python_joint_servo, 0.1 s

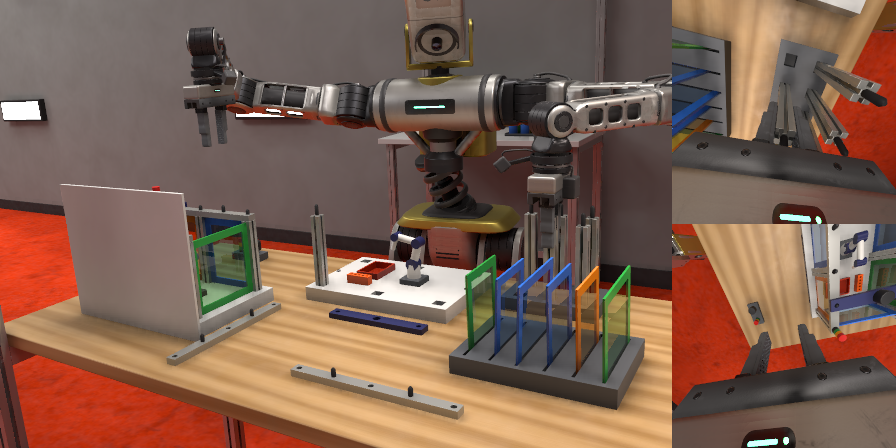R joints 116 74 -88 99 -78 115 -58, 380 -400 315, 0 0 -100, 100 -9 0, 39. L joints 92 76 -93 119 -90 88 -51, 367 322 138, 0 0 -100, -100 8 0, 20. Torso joints 418. Base. Camera 1548 579 477, -84 -49 -24, -49 87 -7
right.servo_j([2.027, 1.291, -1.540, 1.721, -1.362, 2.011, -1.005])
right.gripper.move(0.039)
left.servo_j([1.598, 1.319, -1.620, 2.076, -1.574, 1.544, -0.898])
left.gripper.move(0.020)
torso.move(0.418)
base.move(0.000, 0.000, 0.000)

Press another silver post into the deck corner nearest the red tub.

left.servo_j([1.641, 1.302, -1.578, 2.092, -1.523, 1.611, -0.864])
left.gripper.move(0.000)
base.move(0.000, 0.000, 0.001)
